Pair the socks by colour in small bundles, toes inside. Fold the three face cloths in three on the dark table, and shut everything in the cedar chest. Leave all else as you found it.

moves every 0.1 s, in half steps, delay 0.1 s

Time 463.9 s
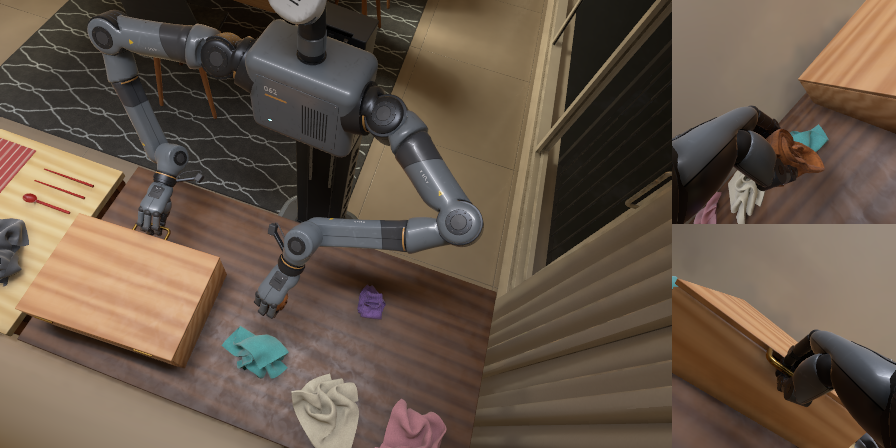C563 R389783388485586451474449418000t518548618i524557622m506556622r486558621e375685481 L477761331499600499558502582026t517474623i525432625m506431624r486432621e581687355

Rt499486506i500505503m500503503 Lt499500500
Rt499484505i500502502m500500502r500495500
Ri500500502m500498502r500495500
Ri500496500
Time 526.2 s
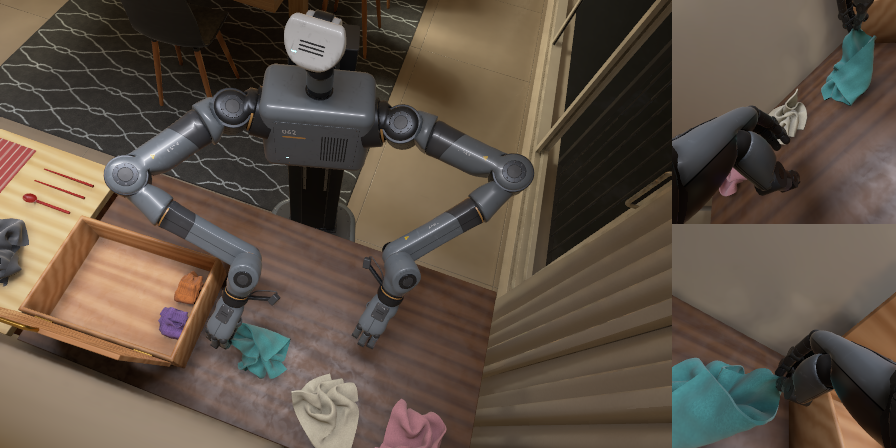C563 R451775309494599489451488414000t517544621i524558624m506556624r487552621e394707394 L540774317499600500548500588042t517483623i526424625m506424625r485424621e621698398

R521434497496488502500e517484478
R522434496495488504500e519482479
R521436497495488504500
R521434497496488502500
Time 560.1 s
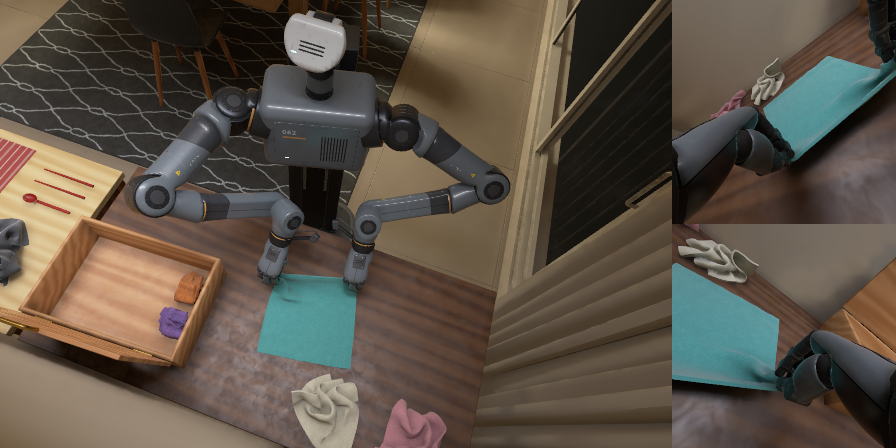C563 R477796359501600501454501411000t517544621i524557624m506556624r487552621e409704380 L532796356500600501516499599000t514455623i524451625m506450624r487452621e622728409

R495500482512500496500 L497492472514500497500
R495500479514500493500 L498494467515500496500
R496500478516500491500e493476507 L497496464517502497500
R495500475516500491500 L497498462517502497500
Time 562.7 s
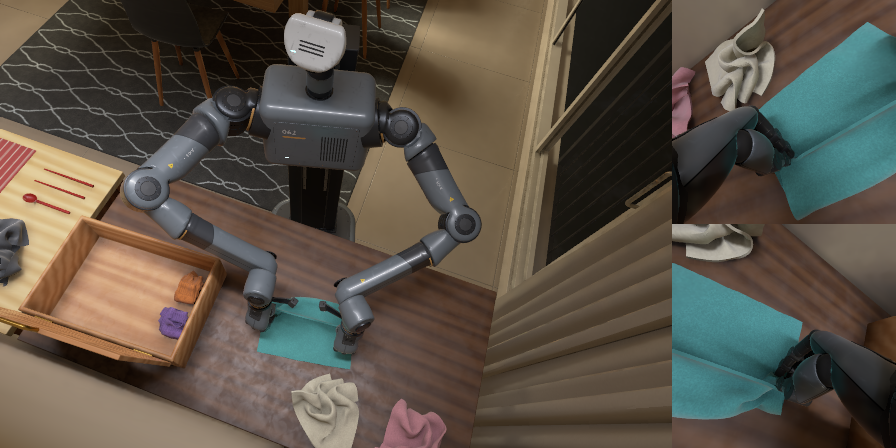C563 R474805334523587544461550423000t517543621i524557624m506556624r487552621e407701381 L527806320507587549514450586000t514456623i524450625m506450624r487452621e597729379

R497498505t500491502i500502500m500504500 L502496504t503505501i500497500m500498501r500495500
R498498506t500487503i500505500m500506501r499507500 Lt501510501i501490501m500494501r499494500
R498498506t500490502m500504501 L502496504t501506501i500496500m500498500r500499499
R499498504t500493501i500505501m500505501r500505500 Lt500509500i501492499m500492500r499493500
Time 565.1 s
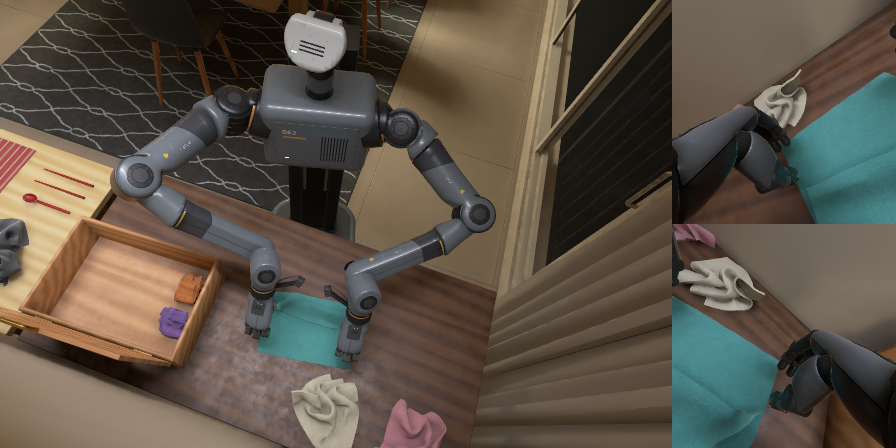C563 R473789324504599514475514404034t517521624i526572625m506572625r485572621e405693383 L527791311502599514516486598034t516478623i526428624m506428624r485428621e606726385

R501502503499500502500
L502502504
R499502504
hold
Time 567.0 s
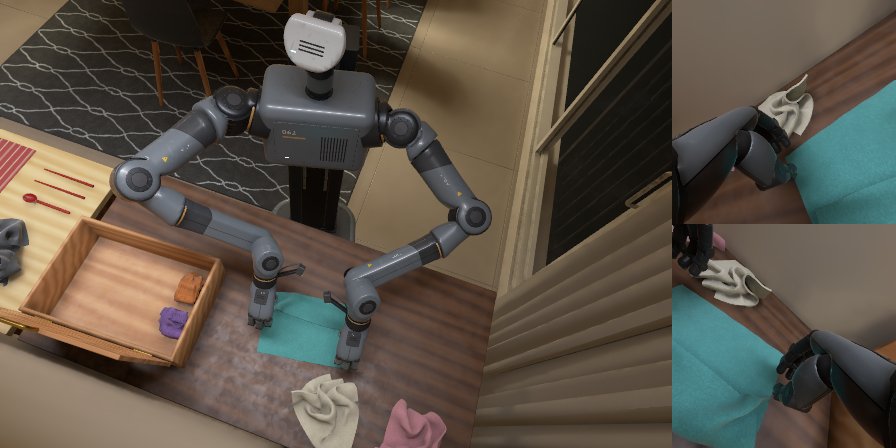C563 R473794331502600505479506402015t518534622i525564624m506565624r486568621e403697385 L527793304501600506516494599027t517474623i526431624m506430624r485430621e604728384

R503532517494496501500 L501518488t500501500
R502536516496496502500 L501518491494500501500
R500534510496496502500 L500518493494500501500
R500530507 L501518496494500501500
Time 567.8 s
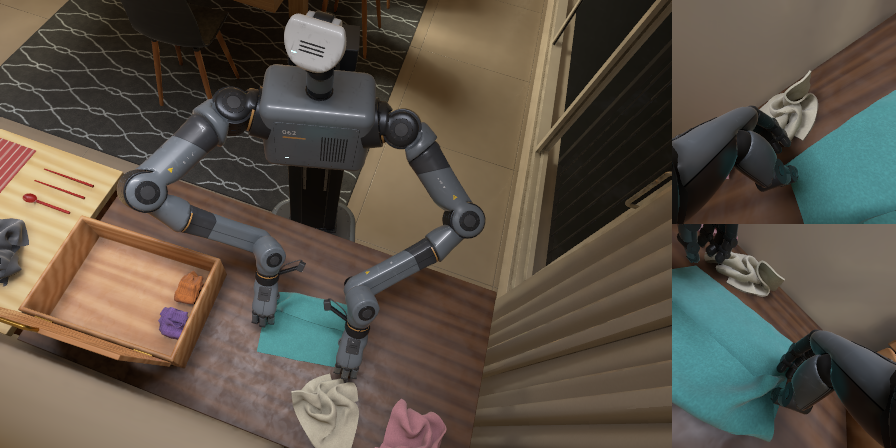C563 R474805335500600500484500401024t516527624i525567625m506567625r486567621e404706384 L527799299500600499516501599030t517476624i526430624m506430624r485430621e602733385

L502502504
Rt500502500i500498500m500498500r500495500
Rt501509498i500496499m500497499
Rt500502500i500498500m500498500r500499500
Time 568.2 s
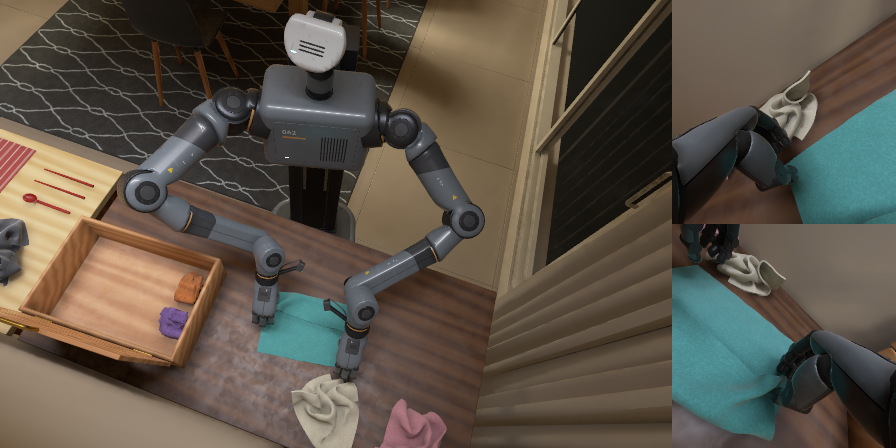C563 R474805335500600500485500401019t517530623i525565624m506566625r486564621e404706384 L527799299500600499516501599030t517476624i526430624m506430624r485430621e602733385

Rt501504499i500498499m500498499r500496500
Rt501514496i499492498m500496499
Rt500499500i500501500m500499500r500498500
Rt501507498i500496499m500497499r500498500
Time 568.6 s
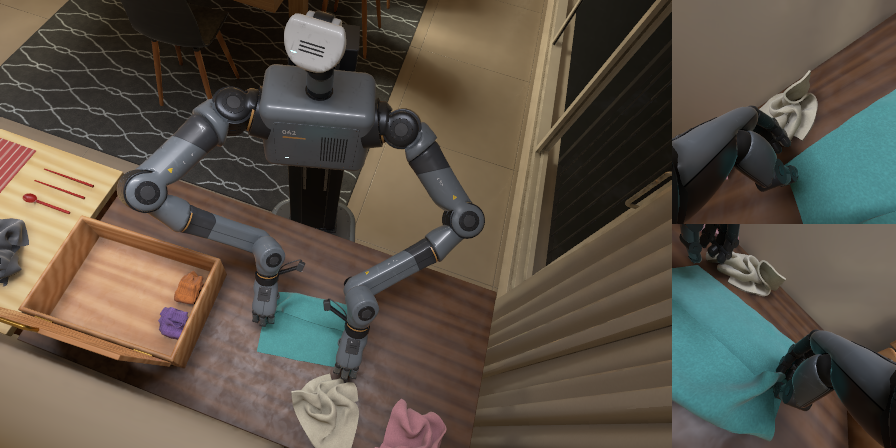C563 R474805335500600500485500401006t518539621i525560623m506562624r486561621e404706384 L527799299500600499516501599030t517476624i526430624m506430624r485430621e602733385

Rt501510497i500494499m500496499r500498500
Rt502520492i499488496m500493498
Rt502520491i499488496m500493498r500498500
Rt503519491i499487495m500494498r500497500
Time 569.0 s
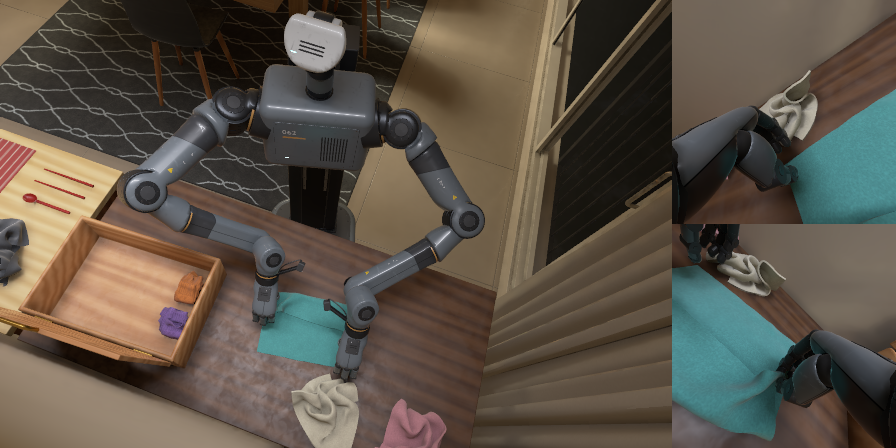C563 R474805335500600500485500401000t517545619i525558623m506556622r486559621e404706384 L527799299500600499516501599030t517476624i526430624m506430624r485430621e602733385

Ri499486495
Rt503518491m500497499r500497500
Ri499484494m500497499
Rr500498500
Rt504518491i499484494m500497500
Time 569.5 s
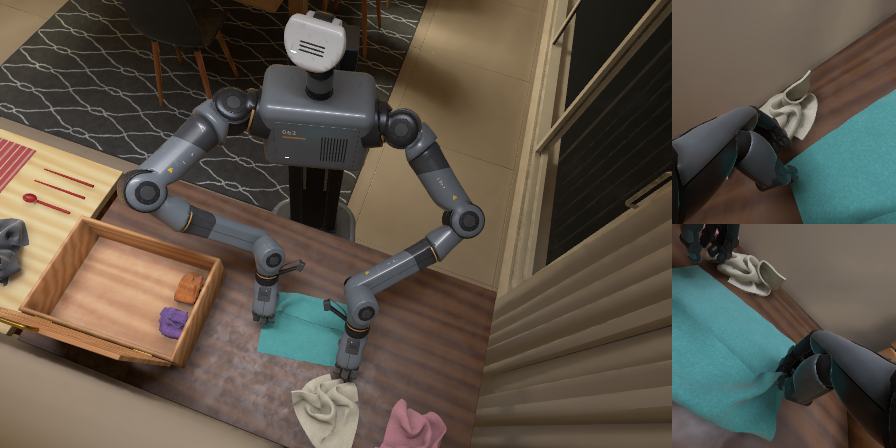C563 R474805335500600500485500401000t516547619i525558624m506552621r487555621e404706384 L527799299500600499516501599030t517476624i526430624m506430624r485430621e602733385

Ri499484494r500499500
Ri499483493m500497499r500499500
Rt504519491r500498500
R499502502
R497502501504500501500m500497499
R497500498510500500500t504519490i499482493e516490487
R494500494514500497500m500496499
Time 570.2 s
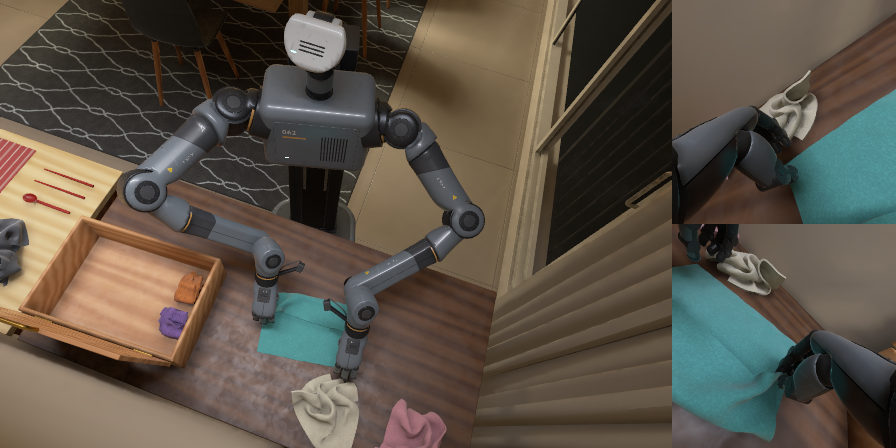C563 R474805334500600503485503401000t516548620i525558624m506552622r487552621e404706384 L527799299500600499516501599030t517476624i526430624m506430624r485430621e602733385

R492500490518500498500r500499500
R491500489521500497500t504520490i498481493m500496498
R492502490522500496500m500496498
R492502490522500496500i498481492r500499500
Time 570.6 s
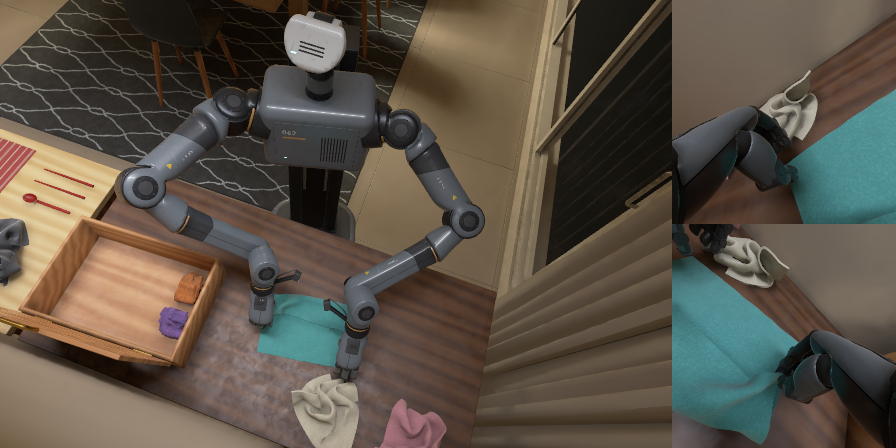C563 R472805331503598519485519403000t516547620i524558625m506551622r487551621e405701383 L527799299500600499516501599030t517476624i526430624m506430624r485430621e602733385

R492502490523500498500t504521489i498480492m500495498e533488476
R493504488523500498500r500499500e541490472
R494506491521500497500
R494508494518500498500t505522488r500499500
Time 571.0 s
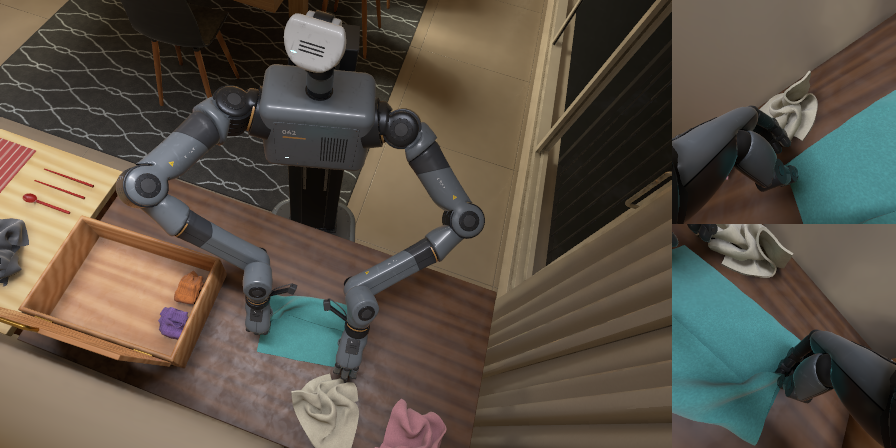C563 R471806329506593535486536408000t516547620i524557625m506551623r487550621e408697381 L527799299500600499516501599030t517476624i526430624m506430624r485430621e602733385

R493506496516500498500
R497504498510500500500
R499502502506500499500
hold
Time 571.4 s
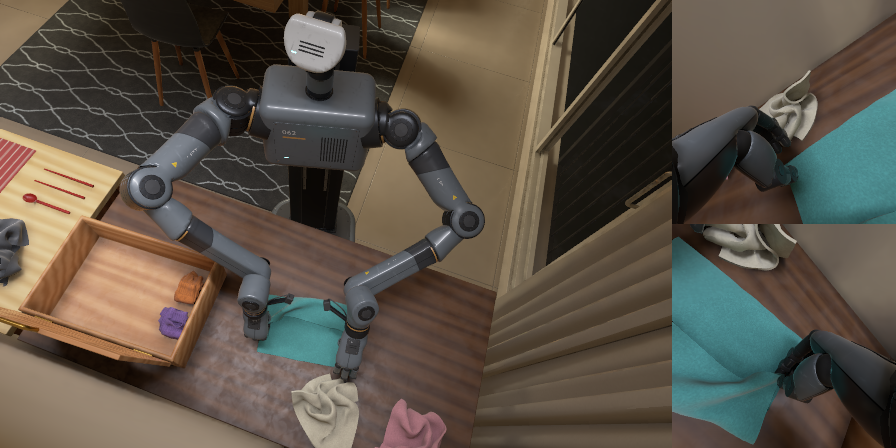C563 R470806328507590543487544411000t516547620i524557625m506550623r487550621e410697379 L527799299500600499516501599030t517476624i526430624m506430624r485430621e602733385

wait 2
R498502506t504519490i499482492m500496498r500501500
R498500506t502506497i499491496m500502500r500505500
R499498509t501491502i500501499m500509501r499507500
Rt500489503m500506501r499507500
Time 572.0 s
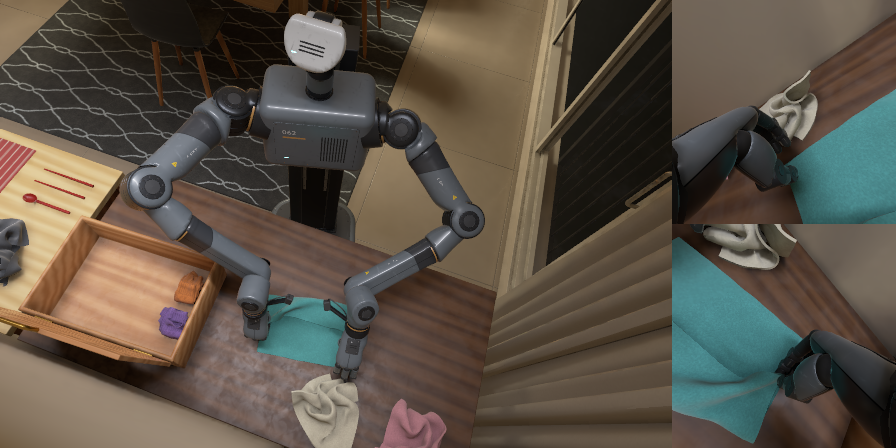C563 R470806328507590543487544411000t516546620i525558625m506553623r487554621e410696380 L527799299500600499516501599030t517476624i526430624m506430624r485430621e602733385

R499500509t501481504i501505500m500510502r499508500
R499500509i500503500m500504501r500505500
R500498507t500490500i501507500m500507500r499508500
R500498507t500499500i500502500m500502500r500503500
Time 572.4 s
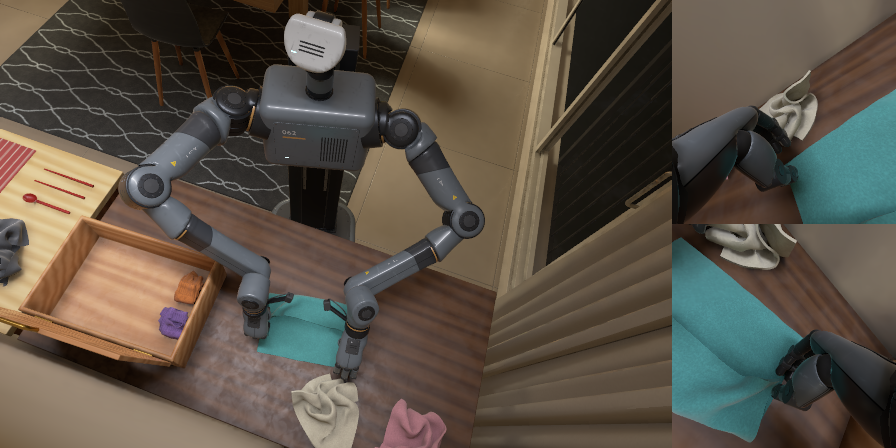C563 R470805329507590543487544411018t517528624i525563625m506562624r486562621e410696380 L527799299500600499516501599030t517476624i526430624m506430624r485430621e602733385

R501494503498500503500t500496500i501506500m500507500r499507500
R499490497495500504500t500496500i501506500m500506500r499506500
R498482492492500502500m500505500
R497478486487500501500i500502500
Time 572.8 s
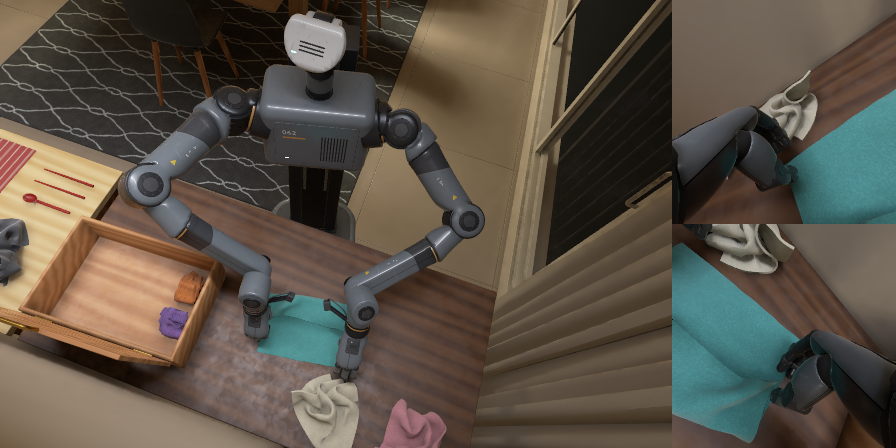C563 R471803328506591541486541410028t517525624i526569625m506569624r485569621e410695380 L527799299500600499516501599030t517476624i526430624m506430624r485430621e602733385

R496478481483500503500
R497484479482500505500e523506484
R500490478481500504500e523506484
R504492476481500504500e524516482
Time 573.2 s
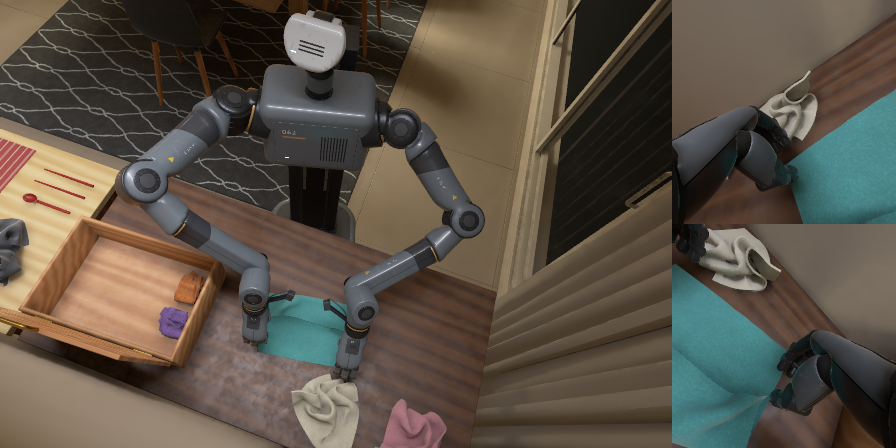C563 R470799321505596527485528405029t517524624i526570625m506570624r485570621e409693381 L526799299500600499516501599030t517476624i526430624m506430624r485430621e602733385

R503494478481500504500
R501496477478500504500
R500498478478500504500
R503500478481500504500
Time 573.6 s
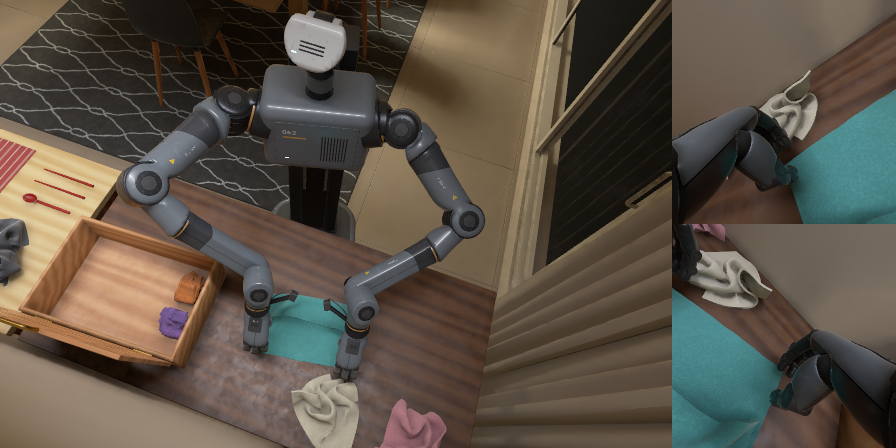C563 R471797315502599512485512402030t517524624i526570625m506570624r485570621e409696381 L527799299500600499516501599030t517476624i526430624m506430624r485430621e602733385

R502506479481500504500
R501512484483500503500
R501512491489500502500
R501510496492500502500
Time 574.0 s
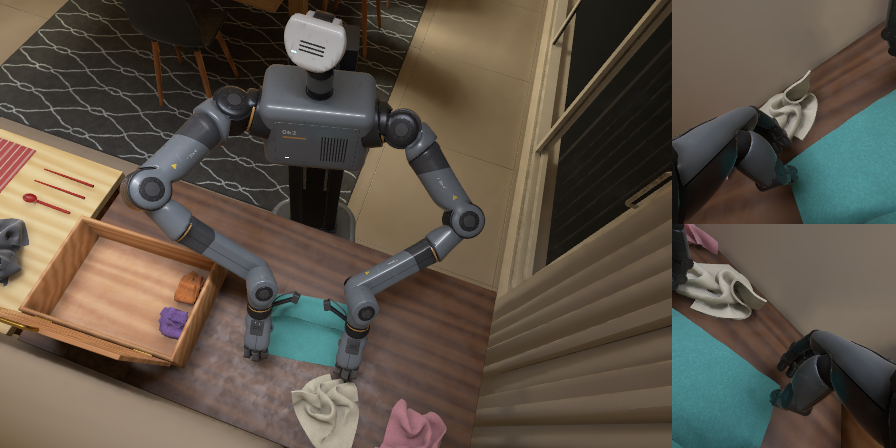C563 R471799310500600500485500401030t517524624i526570625m506570624r485570621e409700380 L527799299500600499516501599030t517476624i526430624m506430624r485430621e602733385

R500506500
hold
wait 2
R499506504 L503506502
R499512502 L503510499
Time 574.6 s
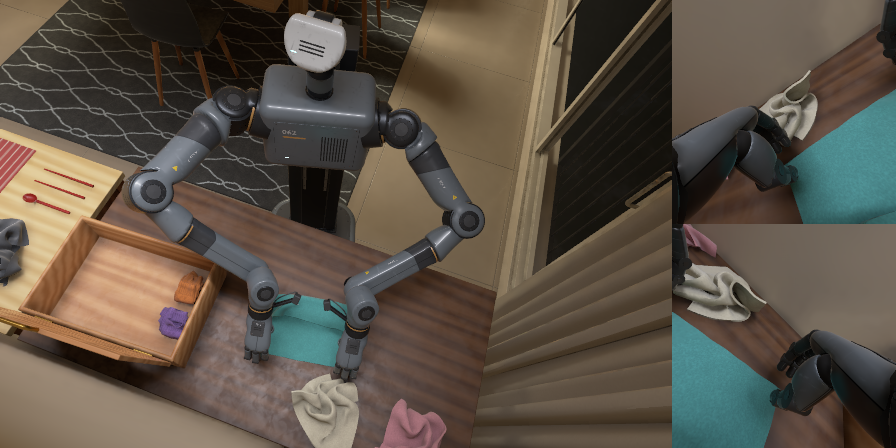C563 R472799309500600498484498401030t517524624i526570625m506570624r485570621e410701380 L527799299500600499516501599030t517476624i526430624m506430624r485430621e602733385

R499518502 L503516499
R499522502e530520481 L506522499
R501526503 L506528499
R499528502 L504530501e466512482
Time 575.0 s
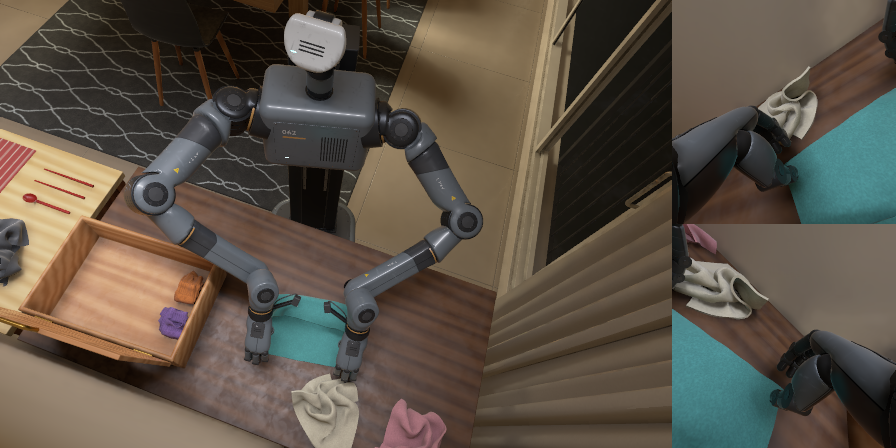C563 R472803308500600498485498401030t517524624i526570625m506570624r485570621e411703379 L527803298500600499516501599030t517476624i526430624m506430624r485430621e601735385

R499528504 L502526504e466510482
R498526506 L502522504e468512483
R498518506 L501520506e468514483
R498512506 L501514506e470510484
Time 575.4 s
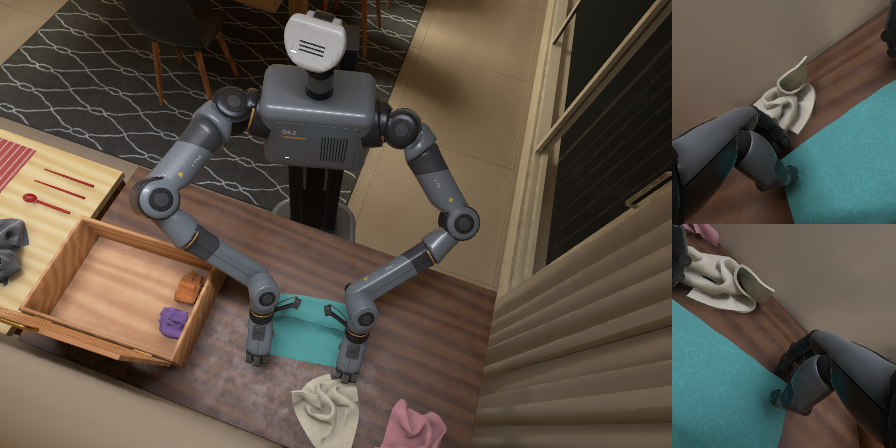C563 R472808308500600498484498401029t517524624i526570625m506570624r485570621e412706378 L527808297500600499516501599030t517476624i526430624m506430624r485430621e599737385

R499508504 Le471508483
Rt500499500
Lt500501500
hold
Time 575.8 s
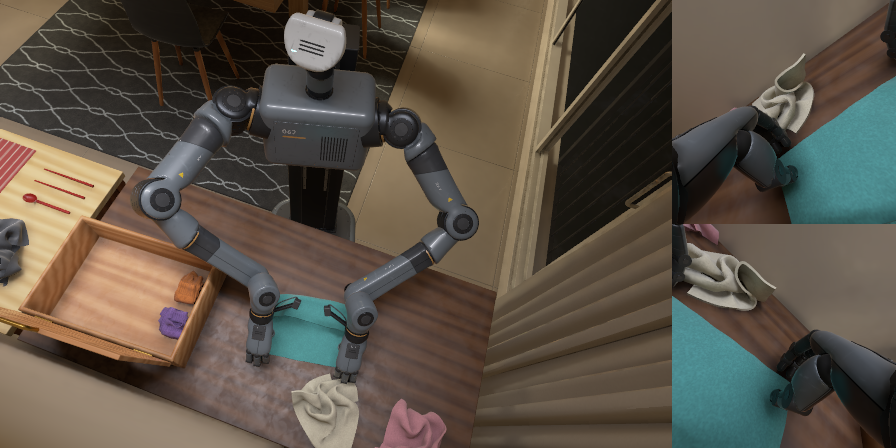C563 R472809308500600498484498401029t517524623i526570625m506570624r485570621e412707378 L527808297500600499516501599029t516476623i526430624m506430624r485430621e599737385

Rt500501500i500498500m500498500r500498500 Lt500499500i500502500m500502500r500502500
Rt501505500i500497500m500499500r501494500 Lt501497500i500501500m500501500r500505500
R498506506499500502500t500501500i500498500m500498500r500498500 L504508505497500501500t501489498i500505499m500502499
Rt501504500i500498500r500496500 Lt500497500i500503500m500503500r500502500
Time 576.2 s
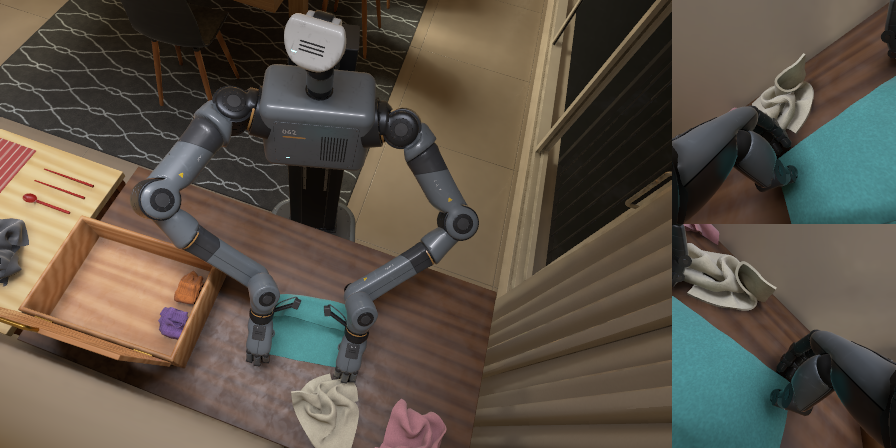C563 R472809309500600498485498401025t517526623i525567625m506568624r486566621e412707378 L527808298499600498516502599025t516473623i525432624m506431624r486434621e600737385

R498508503497500501500t501512497i499493498m500496499r500496500 L502508504t501494499i500503500m500502500r500503500
R499508504t500503500i500497500m500496500r500498500 L502508504497498501500t502485496i499508498m500505499
Rt501508498i500496499m500497499r500497500 Lt503473490i499515495m500508497r500503500
R499504504497500501500t502516495i499491498m500495499r500497500 L504508505497500501500t503475489i499514495m500509497r500503500
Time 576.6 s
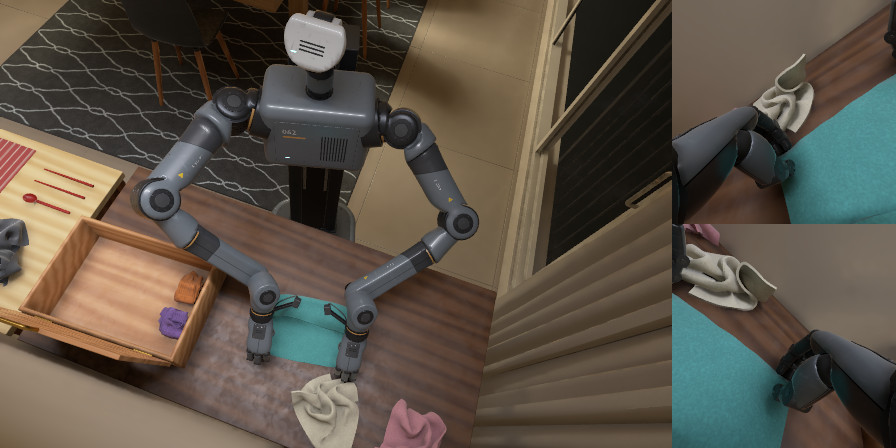C563 R472809309500600497485497401015t517532622i525563624m506565624r486564621e412707378 L527809298499600497516503599009t518463621i525439623m506436623r486436621e600737385

R498506506496500502500t503527489i499484494m500492497 Lt502483492i499511496m500507498r500503500
R498504506496500502500r500497500 L503502507497500501500r500503500
R498502506496500502500i499487495m500494498r500497500 L502502508496500499500t502483493i499512496m500505499r500503500
R498502506494500501500t503518492r500497500 L501504506494500501500i499513496m500506499r500503500
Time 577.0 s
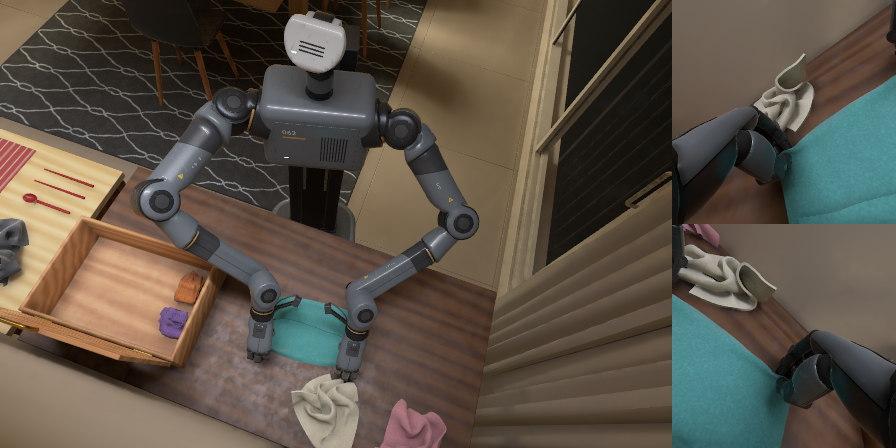C563 R472809309499600494485494401000t517542620i525559623m506559622r486560621e412708379 L528809298499600495516506599000t518457619i525440623m506440622r486440621e600738386

R500504507494500501500t503519492i499486495m500495499r500497500 L501504506494500501500t503482492i499514495
Ri499485495m500495499 Li499516495m500507498r500502500
Rt503519491i499484494m500494498r500498500 Lt503481491r500502500
Rt503520491i499483494m500493498r500498500 Li499516494m500507497r500502500
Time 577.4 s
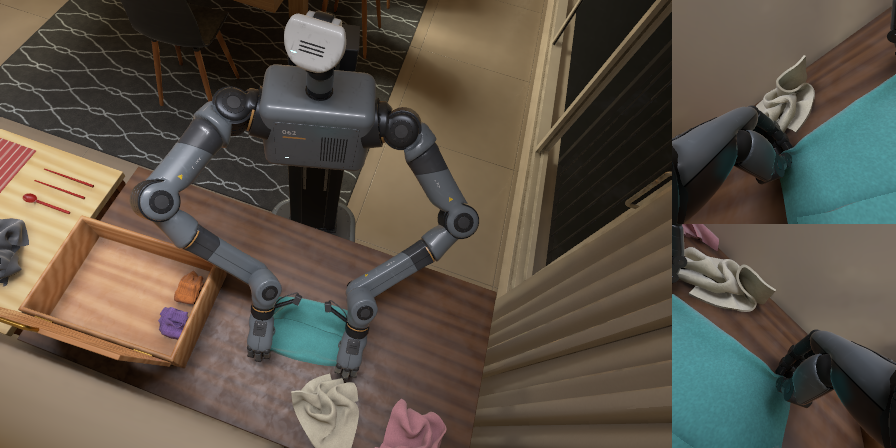C563 R472809309499600491485491402000t517543620i525559624m506558623r487556621e411709379 L528809298498600491516509598000t517457620i525440624m506442623r487444621e601739388

Rt503520490r500498500 Lt503479490i499517494m500508497r500502500
Rt503521490i499483494m500493498r500498500
Ri499482493m500492497r500498500 Lr500501500
Rt504522489 Lm500508497r500501500
R498502503i499482493 L501504506t503478490i499518493r500501500
R498496506r500499500 L503498507r500501500
R498490506t504523489m500492497 L503490507500500500500m500508496r500501500
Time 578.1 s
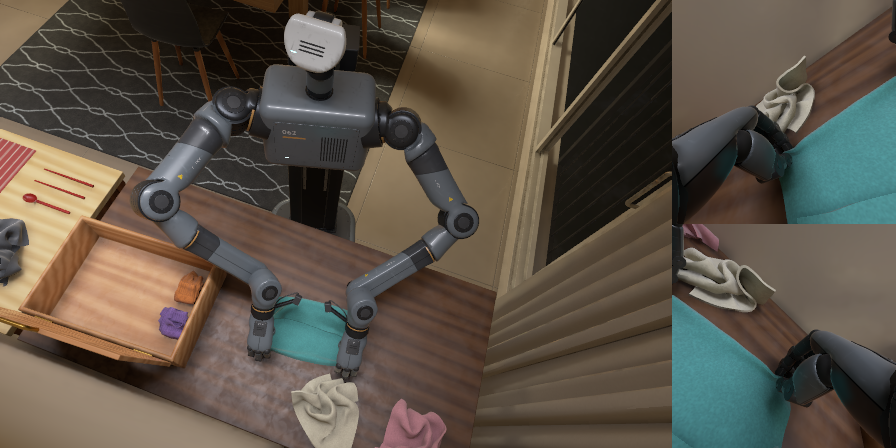C563 R472809309499600491485491402000t517543621i524558624m506557623r487553621e411709379 L528809298498600491516509598000t517457621i525440624m506442624r487446621e601739388

R500478507499500502500i498482492r500499500 L502478508t503477489i498519492m500509496r500502500
R501470513r500499500 L502470511497500501500
R500468517497500501500t504524488i498481492e510488492 L503466517
R500470522m500492496 L505468521497500501500
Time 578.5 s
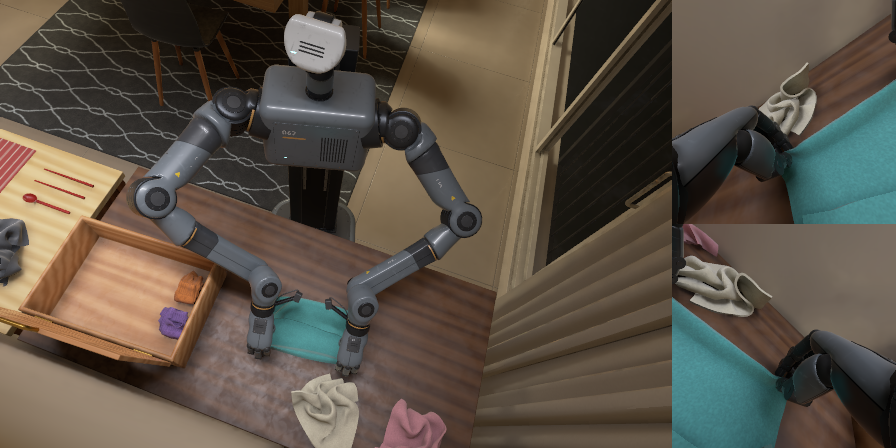C563 R472804310499600491485491402000t517543621i524558625m506556624r487552621e409706380 L528804299498600490516510598000t517456621i525440625m506442624r487447621e603738388

R503472528496500502500 L505470525497500501500
R502474533r500499500 L506474531496500499500
R504478537496500502500 L505478535e500490493
R504484541 L506484538497500501500
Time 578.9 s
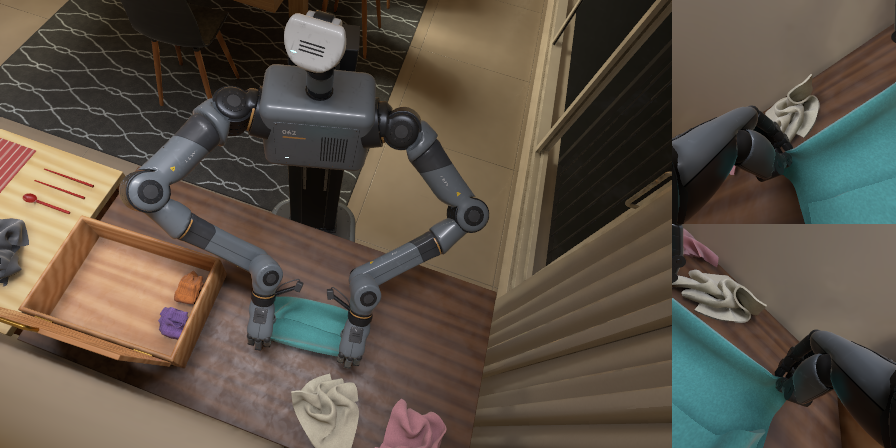C563 R472797315498599488485488402000t517543621i524558625m506556624r487552621e407702382 L528797304498599488516513598000t517456621i525440625m506442624r487448621e607735391

R504492544497500501500 L506490541497500501500
R504498544496500502500e507502493 L507496543496500499500
R506500545496500502500 L509498544496500499500
R507500543496500502500 L509502544497500501500
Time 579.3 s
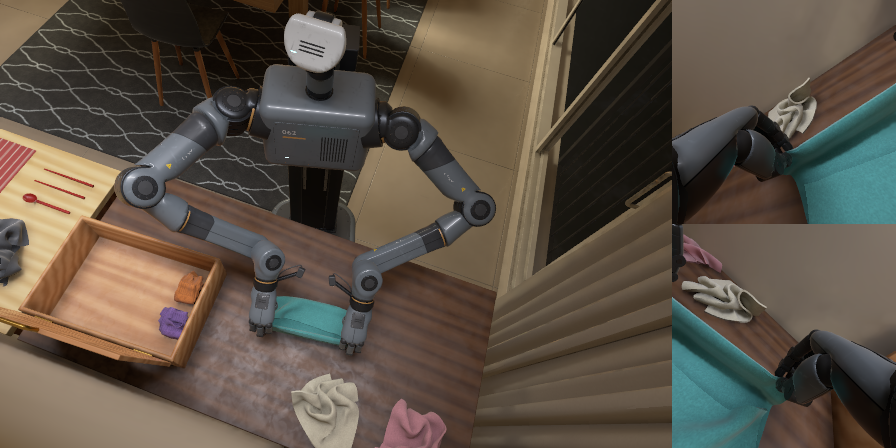C563 R473794324498599484485484402000t517543621i524558625m506556624r487551621e404701383 L529794313497599484515516598000t517456621i525440625m506442624r487448621e613733397

R506506545496500502500 L509506544497500501500
R504510544496500502500 L507510543494500501500
R505518542496500499500 L508516542
R506522541496500499500e514520490 L506522541497500501500
